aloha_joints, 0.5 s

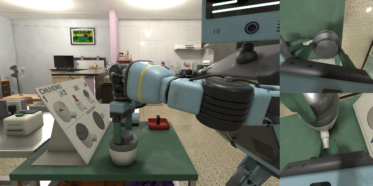R joints 95 36 -67 92 92 -66 -33, 574 -80 23, 11 62 -77, 99 -17 0, 23. L joints 121 4 -81 61 87 -99 -151, 590 5 99, 1 1 -100, 48 88 1, 83. Torso joints 390. Base. Camera 636 539 341, -19 -97 -18, -98 19 0
[2.104, 0.064, -1.416, 1.071, 1.520, -1.731, -2.633, 0.76, 1.665, 0.630, -1.161, 1.600, 1.608, -1.147, -0.569, 0.20, 0.390, 0.000, 0.000, 0.000]

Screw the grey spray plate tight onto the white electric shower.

[2.120, 0.062, -1.433, 1.065, 1.541, -1.724, -1.549, 0.76, 1.669, 0.632, -1.159, 1.603, 1.609, -1.148, -0.566, 0.00, 0.389, 0.000, 0.000, 0.000]
